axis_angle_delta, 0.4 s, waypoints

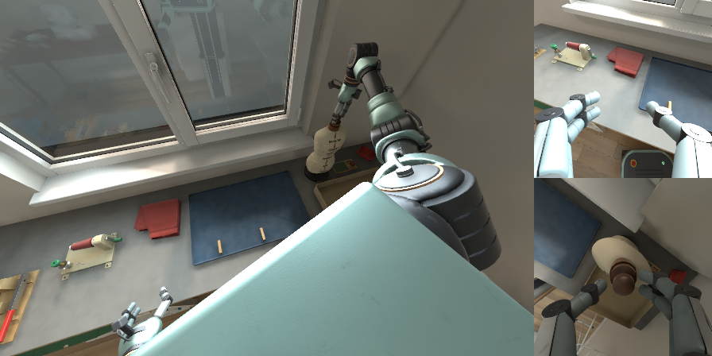R 469 -666 408, 1 0 -100, 31 -95 1, 43, tips 0 -31 145, 12 29 147, -12 29 147. L 304 240 272, 77 -3 -63, -3 -100 1, 63, tips 0 41 145, 12 -39 146, -12 -40 146. Base. Head -35 56. Camera 110 -43 905, 46 -32 -83, -57 -82 0

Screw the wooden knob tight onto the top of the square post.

right position: 0.0 -0.1 -0.5; rotation: 0.00 0.00 1.00 51.1; gripper: 4.3; thumb: 0.0 0.0 0.0; index: 0.0 0.1 0.0; middle: 0.0 0.0 0.0
left position: 0.0 0.0 0.0; rotation: -0.39 -0.92 -0.03 0.1; gripper: 6.3; thumb: 0.0 0.0 0.0; index: 0.0 0.0 0.0; middle: 0.0 0.0 0.0
base: 0.0 0.0 0.0
